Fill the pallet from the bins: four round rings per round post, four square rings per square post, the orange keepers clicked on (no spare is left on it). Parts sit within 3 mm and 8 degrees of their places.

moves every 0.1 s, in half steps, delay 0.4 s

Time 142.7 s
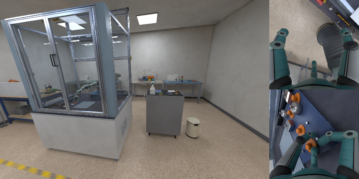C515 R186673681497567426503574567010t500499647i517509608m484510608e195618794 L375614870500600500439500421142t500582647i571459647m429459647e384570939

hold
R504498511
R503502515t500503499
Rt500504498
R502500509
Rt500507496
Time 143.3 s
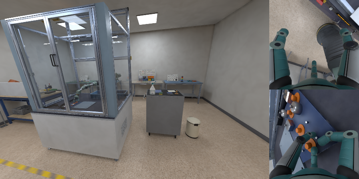C515 R186673681497567426504574567010t500499647i517509608m484510608e194618794 L375614870500600500439500421142t500582647i571459647m429459647e384570939

hold
Rt500508495
Rt500509495
R501500513
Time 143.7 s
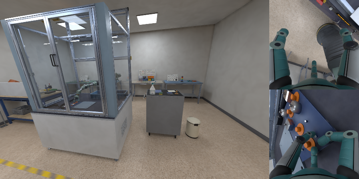C515 R187673682497567425504575567012t500497649i517509608m484510608e192617795 L375614870500600500439500421142t500582647i571459647m429459647e384570939

R505498517t500510495
R503498517t500510494
Rt500512493
Rt500513492
R500496510t500515492
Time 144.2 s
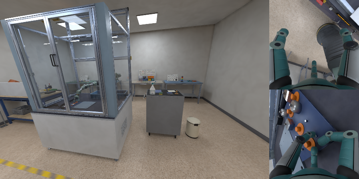C515 R187673683497567425503575566012t500496649i517509608m484510608e191616796 L375615870500600500439500421142t500582647i571459647m429459647e384570939

Rt500515491
Rt500516490
Rt500516490
R490494498
R486492491t500515491
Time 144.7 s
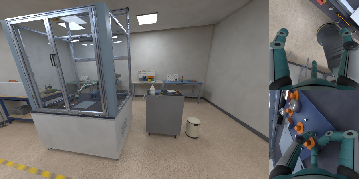C515 R188673683497567425503575567012t500496649i517509608m484510608e190616796 L375615870500600500439500421142t500582647i571459647m429459647e384570939

R482492490t500514491
R478496496t500510493
R479500504t500507495
R481504510
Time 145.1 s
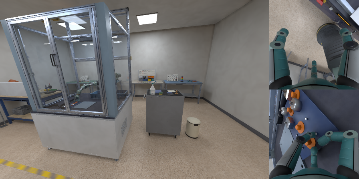C515 R188673682498567425503575567010t500501646i517509608m484510608e193617795 L375614870500600500439500421142t500582647i571459647m429459647e384570939

Rt500505496
Rt500504497
Rt500504497
Rt500504498
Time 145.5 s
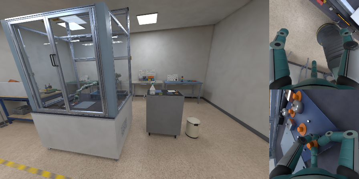C515 R188672681498567426504574567014t500506643i517509608m484510608e195618794 L376615870500600500439500421142t500582647i571459647m429459647e384570939

Rt500504498
Rt500504498
R483500511t500503499
R489500516t500504498
hold
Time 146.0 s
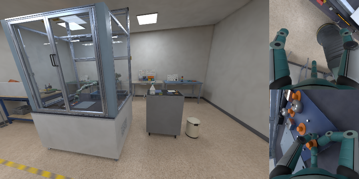C515 R188672681498567425504575567012t500503644i517509608m484510608e195618794 L375615870500600500439500421142t500582647i571459647m429459647e383569939

R500498512
hold
Rt500509495
hold
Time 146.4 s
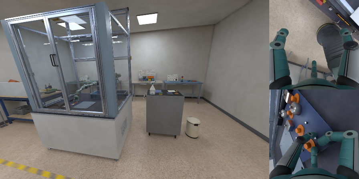C515 R185673682497567426504574567011t500498648i517509608m484510608e192617795 L375614870500600500439500421142t500582647i571459647m429459647e384570939

Rt500510494
R502500511t500511494
R503502515
Rt500512493
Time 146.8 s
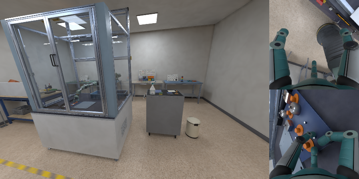C515 R185673683497567426503574567011t500497648i517509608m484510608e192617795 L375614870500600500439500421142t500582647i571459647m429459647e384570939

R503502513
Rt500515491
Rt500516490
Rt500517490
R504500511t500518489
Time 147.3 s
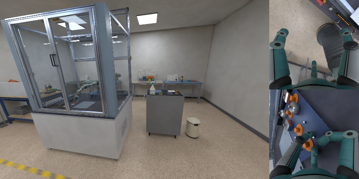C515 R185673683497566425504575566013t500495649i517509608m484510608e191616796 L375614870500600500439500421142t500582647i571459647m429459647e384570939

R505500515t500519488
R506500520t500520487
hold
Rt500522486
hold
Rt500523485
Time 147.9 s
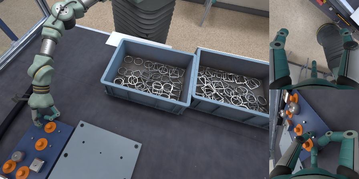C561 R397662291484566427515575565014t500493650i517509608m484510608e420604401 L615603443500600500426500432142t500582647i571459647m429459647e635558510

Rt500524484
Rt500524484
R513500515t500525483
R515500519
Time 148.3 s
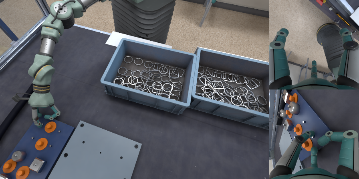C561 R397662291484566427515575565014t500494650i517509608m484510608e419604402 L615602443500600500426500432142t500582647i571459647m429459647e635558510

R515500519t500526482
Rt500526482
Rt500521483
hold
Rt500513489
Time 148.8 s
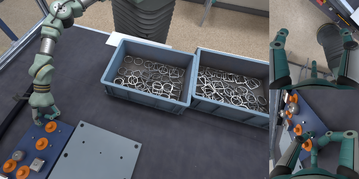C561 R397661293484566427515575564011t500502645i517509608m484510608e418603404 L615602443500600500426500432142t500582647i571459647m429459647e635558510

R504512504t500511491
R504498508t500510493
R506478508t500509494
R504452504502500500500t500507495
